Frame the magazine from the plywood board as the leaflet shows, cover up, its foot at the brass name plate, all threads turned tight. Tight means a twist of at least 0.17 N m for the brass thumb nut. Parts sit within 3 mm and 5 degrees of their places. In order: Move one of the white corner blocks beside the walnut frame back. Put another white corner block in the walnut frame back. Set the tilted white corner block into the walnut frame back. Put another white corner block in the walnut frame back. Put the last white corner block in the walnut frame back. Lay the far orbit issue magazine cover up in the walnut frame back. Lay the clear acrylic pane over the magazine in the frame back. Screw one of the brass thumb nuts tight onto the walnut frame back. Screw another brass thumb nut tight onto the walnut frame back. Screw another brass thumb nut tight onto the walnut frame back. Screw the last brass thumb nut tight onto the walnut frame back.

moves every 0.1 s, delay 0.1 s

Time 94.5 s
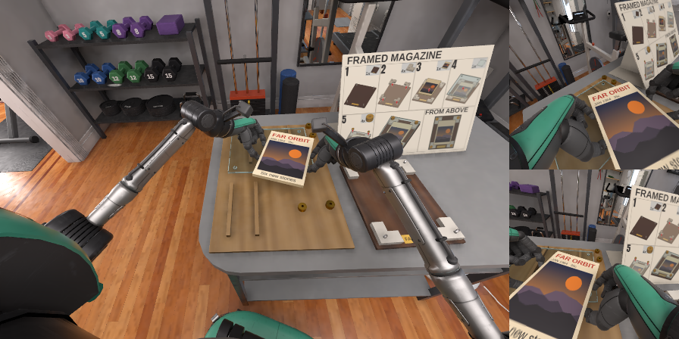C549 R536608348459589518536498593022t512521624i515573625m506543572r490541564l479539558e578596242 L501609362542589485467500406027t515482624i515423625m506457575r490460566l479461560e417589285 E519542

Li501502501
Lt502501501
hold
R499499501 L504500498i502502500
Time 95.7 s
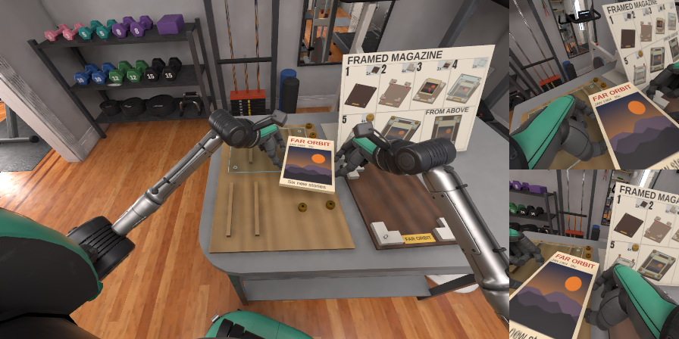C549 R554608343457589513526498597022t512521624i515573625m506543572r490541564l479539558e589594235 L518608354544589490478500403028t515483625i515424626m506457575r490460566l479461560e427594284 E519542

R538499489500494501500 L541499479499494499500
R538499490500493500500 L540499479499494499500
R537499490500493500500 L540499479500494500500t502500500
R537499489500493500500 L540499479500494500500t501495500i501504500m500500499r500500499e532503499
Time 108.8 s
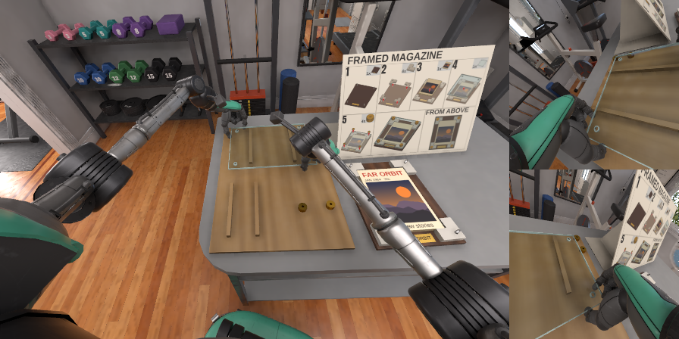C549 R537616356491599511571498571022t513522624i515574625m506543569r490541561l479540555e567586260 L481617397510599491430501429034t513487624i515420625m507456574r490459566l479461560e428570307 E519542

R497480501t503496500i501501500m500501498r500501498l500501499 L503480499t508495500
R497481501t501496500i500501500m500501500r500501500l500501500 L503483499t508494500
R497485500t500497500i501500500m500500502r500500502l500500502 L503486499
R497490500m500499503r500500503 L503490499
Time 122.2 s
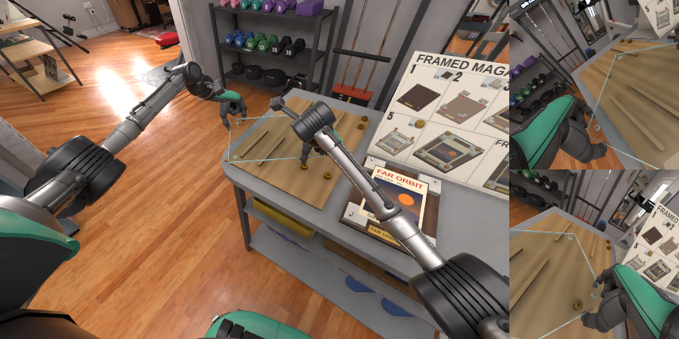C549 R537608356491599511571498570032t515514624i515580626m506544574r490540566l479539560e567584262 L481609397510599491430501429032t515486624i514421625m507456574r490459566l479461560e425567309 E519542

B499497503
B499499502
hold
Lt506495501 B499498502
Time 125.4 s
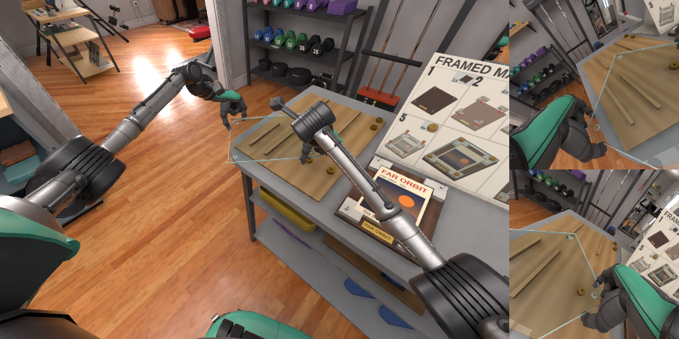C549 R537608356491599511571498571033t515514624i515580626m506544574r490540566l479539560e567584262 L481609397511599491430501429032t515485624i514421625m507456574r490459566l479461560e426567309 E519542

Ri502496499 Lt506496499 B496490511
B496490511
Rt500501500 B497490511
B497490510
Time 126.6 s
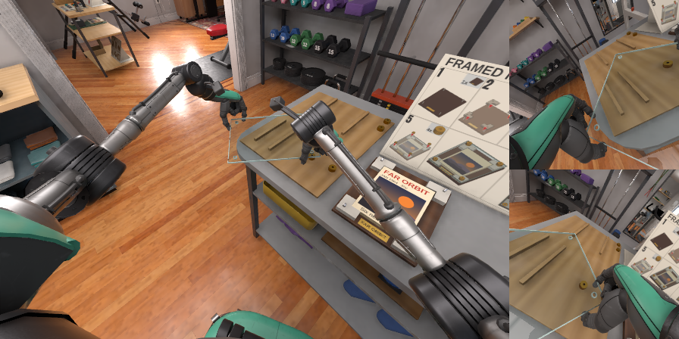C549 R537608356491599511571498571032t515514624i515580626m506544574r490540566l479539560e567584262 L481609397510599491430501429032t515486624i515421626m507456574r490459566l479461560e426567309 E519542

Lt506496500 B498496504
B497492508
Rt500501501 Li500501499 B497490510
B498491509
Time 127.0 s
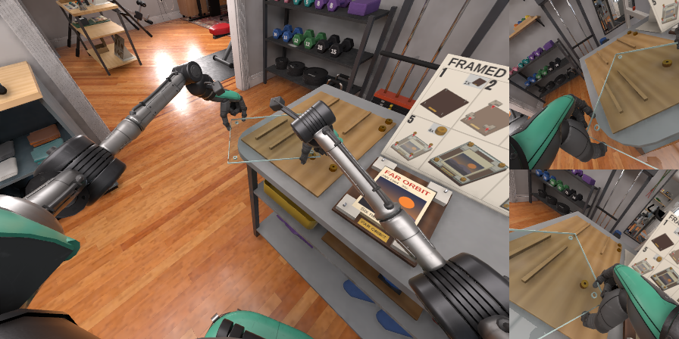C549 R537608356491599511571498571032t515514624i515579626m506544574r490540566l479539560e567584262 L481609397511599491430501429032t515486625i515421626m507456574r490459566l479461560e426567309 E519542

Ri502496499
Lt506496499
hold
hold
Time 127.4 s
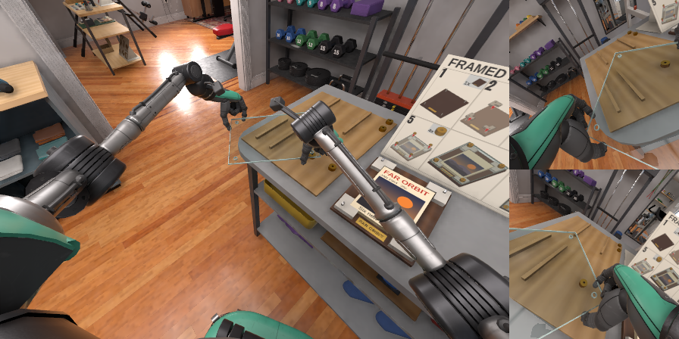C549 R537608356491599511571498571032t515514625i515579625m506544574r490540566l479539560e567584262 L481609397510599491430501429032t515486624i515421625m507456574r490459566l479461560e426567308 E519542

hold
R501499499500500500500 L501498499
L500499499500500500500i499500501
Rt501500499
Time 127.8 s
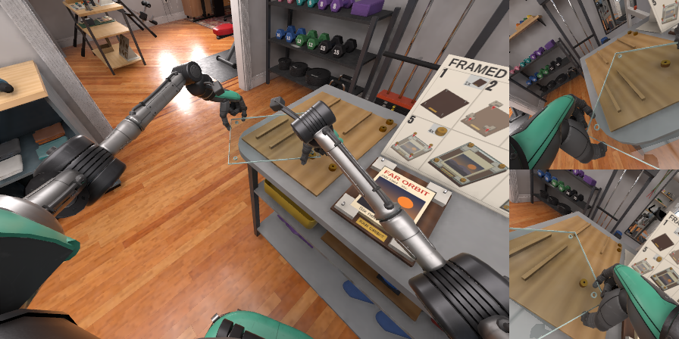C549 R537609356491599511571498570032t515514625i516579625m506544574r490540566l479539560e567584262 L481609397511599491430501429032t516485624i515421625m507456574r490459566l479461560e426567309 E519542

Ri501497501 Li500499500
R505498497500498500500 L506499495500498500500
R514498494500496500500i500498501 L512499488500497500500
R524498491500494500500t500501500i500498500 L519499479499495500500t504498500
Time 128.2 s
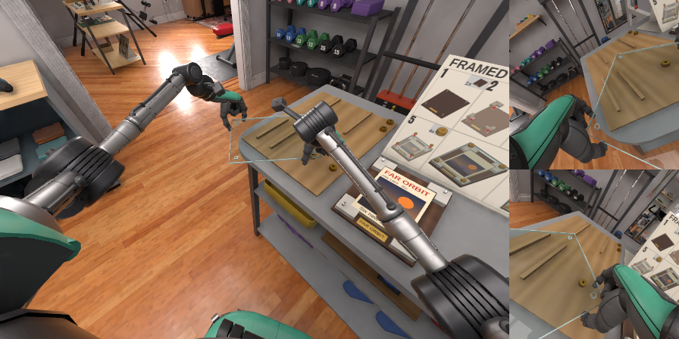C549 R539609355491599511570498571032t515514624i516579626m506544574r490540566l479539560e568585261 L482609396511599491431501428032t516485624i515420625m507456574r490459566l479461560e425567308 E519542

R531498489500492501500 L525499473499493500500i500501500
R536498487500491501500 L529500469499491500500
R538499486500491500500 L530500467499491500500t503498501
R539498486499490500500i501498499 L531500466499491499500
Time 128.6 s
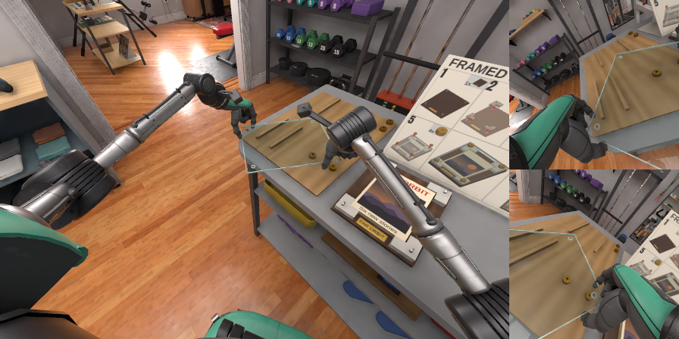C549 R552608350490599509563499578032t515514624i515579626m506544574r490540566l479539560e578587255 L491609386511599492438500421032t516485624i515421625m507456574r490459566l479461560e421571304 E519542

R539498486499490501500e532498478 L531499466499491499500
R539498487500490501500e531496477 L532499466499490500500t503498500
R538499487500490500500e528495477 L532499466499490500500
R538499487499491500500 L532500466499491500500
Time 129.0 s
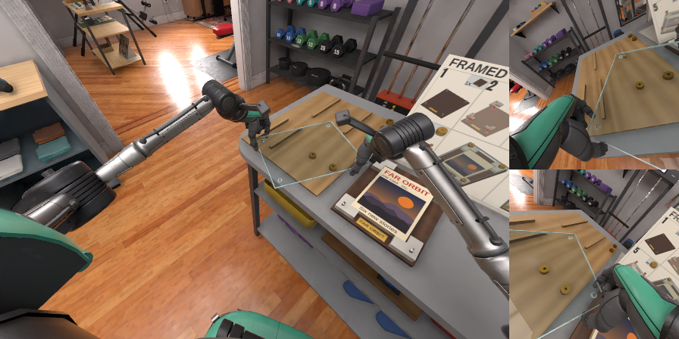C549 R568609345488599507552500586032t515514624i515579625m506544574r490540566l479539560e590587246 L503610372512599492449500414032t516486625i515421625m507456574r490459566l479461560e420575301 E519542

R538499486499491500500 L532500466499491500500
R537500487499491501500 L533500466498491500500
R537499487500490501500t500500501i501499501 L533499466499491500500t502498499
R537500487500491501500 L533499465499491501500
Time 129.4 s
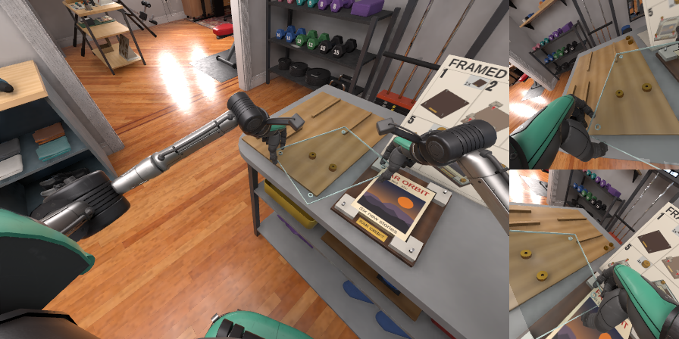C549 R583609340487599504540502592032t515515624i515579625m506544574r490540566l479539560e600585237 L516610359513599493461498408032t516486625i515421625m507456574r490459566l479461560e425579300 E519542

R536499487500491500500 L534499465499491501500
R536500488499491500500 L534499466499490500500e530509501
R536499488499491500500 L534499466499490500500
R535500488499491501500 L534499466499491500500
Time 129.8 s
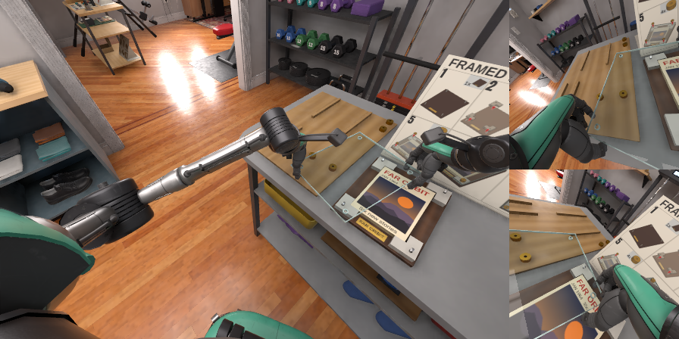C549 R598609335486599501528503596032t515514625i515579626m506544574r490540566l479539560e607581229 L529610345513599494473497404032t515485624i515421625m507456574r490459566l479461560e435584299 E519542

R535500488500491501500 L535498466499491500500
R534500488500491501500 L536499466499491501500t502499500
R534500487499491500500i501498499 L536499466499491501500
R531503488499491500500 L533502469499491501500
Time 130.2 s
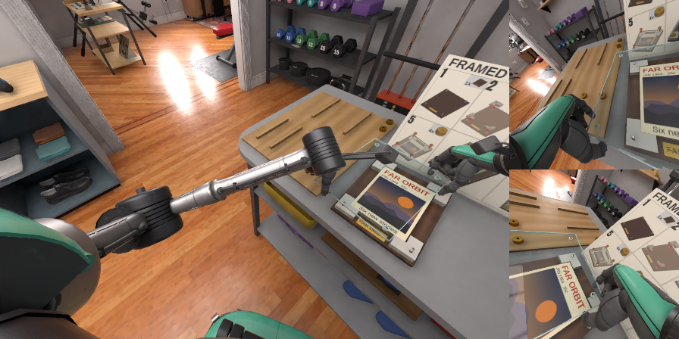C549 R612609330485599499515504599032t515514625i515579626m506544574r490540566l479539560e611577224 L543611331513599494485496401032t515485624i515421625m507456574r490459566l479461560e449588298 E519542

R526506490500493500500 L528505474500492500500e532501493
R517511494500495500500i500499500 L519509482500495500500
R507514497 L509512492
R500511499 L502510498
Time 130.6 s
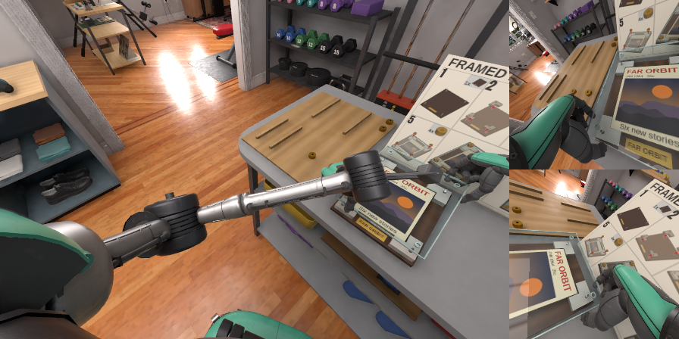C549 R622613326485599497506504600032t515514625i515579625m506544574r490540566l479539560e613575222 L553613322513599495494496400032t515485624i515421625m507456574r490459566l479461560e462589295 E519542

L500504500t503499501
hold
hold
hold
hold
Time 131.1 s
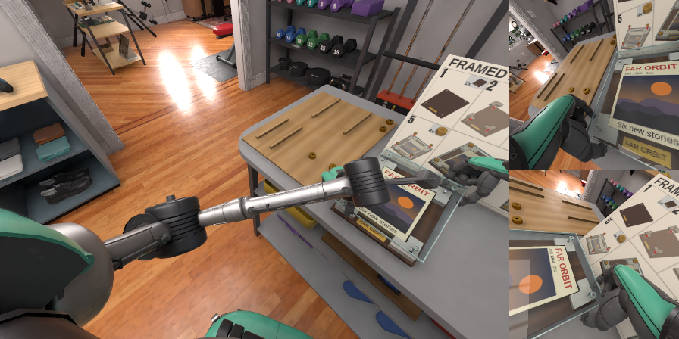C549 R622615326485599497506504600032t515514625i515579625m506544574r490540566l479539560e612576222 L553616322514599495494495400033t515486625i515421625m507456574r490459566l479461560e462589294 E519542

Ri501499501
hold
Lt503498499
hold
hold
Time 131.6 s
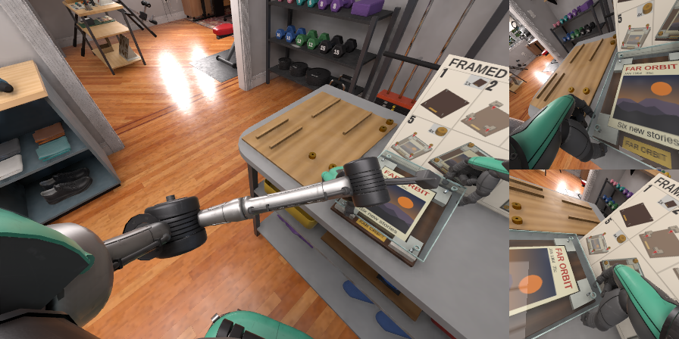C549 R622615326485599497506504600032t515514625i515580626m506544574r490540566l479539560e612576222 L553616322514599495494495400032t515486624i515421625m507456574r490459566l479461560e462589294 E519542

R499500501500500501500 L500499500500499500500
R498502502500499501500i501498499 L500499500500498501500
R497503502500498501500 L499499499
R497503502500498501500 L499499499500499501500
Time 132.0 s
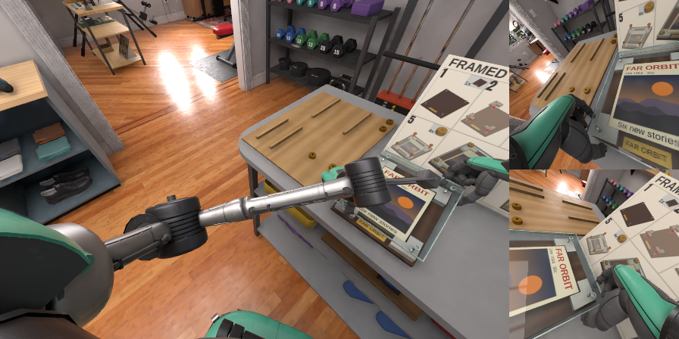C549 R622616327484599496506504600032t515514625i515579625m506544574r490540566l479539560e612576222 L553616322513599495496495400032t515486624i515421625m507456574r490459566l479461560e462589294 E519542

R498503502500499502500 L499500499500499502500
R498503502500499502500 L500500499500498502500t504498500
R498503502 L500500500
R498503501 L500501500
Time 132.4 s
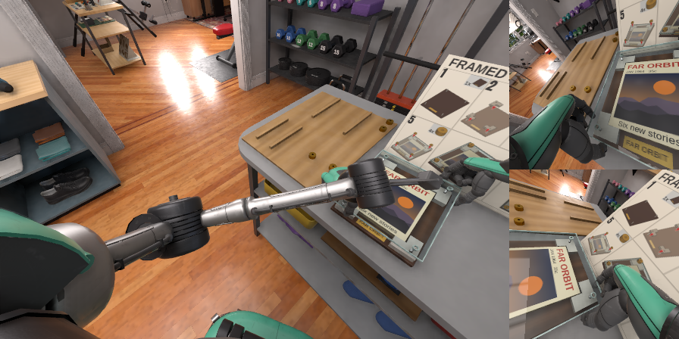C549 R621617328482598496504505600032t515514625i515579625m506544574r490540566l479539560e611576224 L552616322511599495497495400032t515486624i515421625m507456574r490459566l479461560e463589294 E519542

R498503500 L500502500
R499503499 L500503499t504498501
R499503499 L500503500
R499502500500499499500i500498501 L500504500500500499500
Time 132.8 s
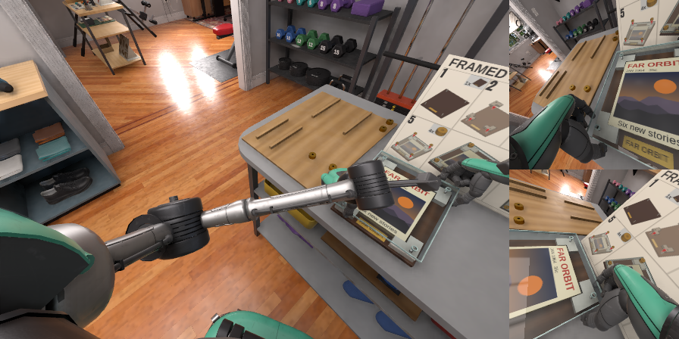C549 R621618328482598496504505600032t515514625i515580625m506544574r490540566l479539560e611577224 L552617322511599495497495400033t515486625i515421625m507456574r490459566l479461560e463590293 E519542

R498501500 L500503500
hold
R499500499i501497500
Lt503498499
Rt500500499
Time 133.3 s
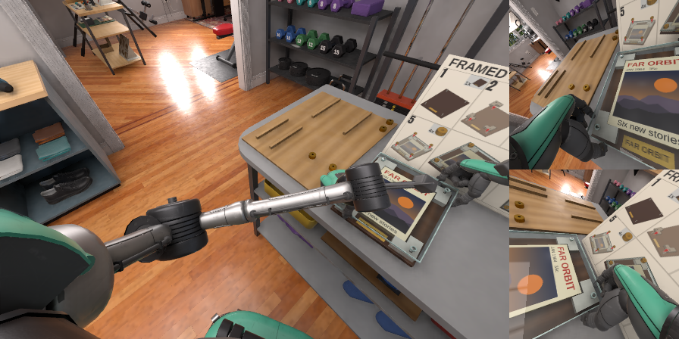C549 R621619328483598496503505600033t515514625i514580626m506544574r490540566l479539560e611577224 L552618322512599495497495400032t515486625i515421625m507456574r490459566l479461560e462590293 E519542

hold
Ri502497500 Lt503498500
R499500500 L500500500
R499501500i502498499
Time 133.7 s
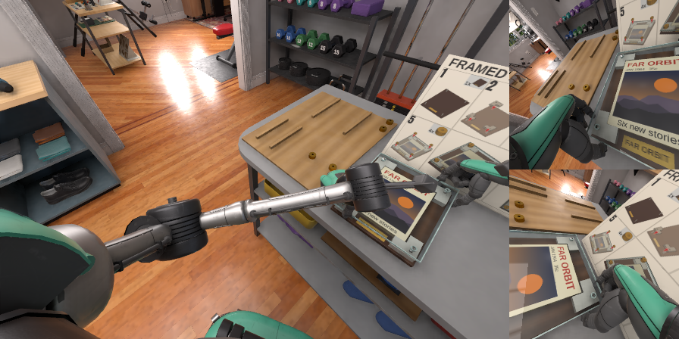C549 R621619328483598496503505600032t515514624i515579626m506544574r490540566l479539560e611577224 L552618322512599495497495400032t515486624i515421625m507456574r490459566l479461560e462590293 E519542

R500502500 L500501500
R501501501 L500502499
R501501501 L500502499
R501501501i500499500 L499502500t503498500
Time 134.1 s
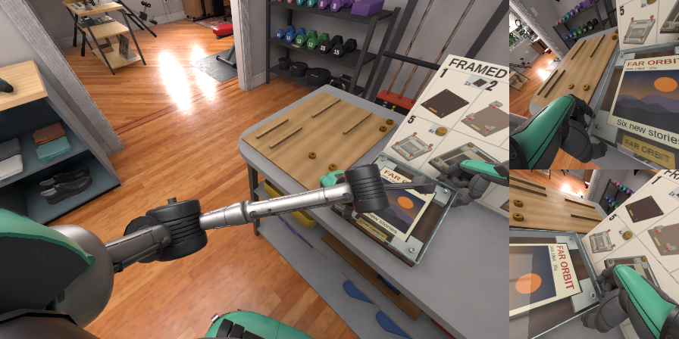C549 R622620328483598496503505600032t515514624i516578625m506544574r490540566l479539560e611577225 L552619322512599495497496400032t515485624i515421625m507456574r490459566l479461560e462590293 E519542

R502502500
R503502500 L497501500
R503501500i499500500 L497500500
R503500500i499500501 L497500500
